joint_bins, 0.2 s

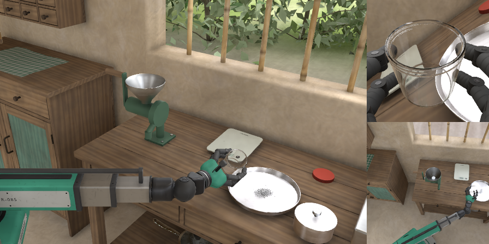R joints 100 82 82 83 -43 36, 74 -840 882, 55 -83 -8, -74 -44 -51, 64, tips 18 -42 146, 18 39 146, -18 39 146, -18 -41 147. Torso joints 573. Camera -946 -439 1629, 86 -18 -48, -20 -98 2

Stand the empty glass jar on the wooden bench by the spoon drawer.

129 118 118 129 124 71 100 128 128 128 128 128 128 128 128 128 128 128 128 128
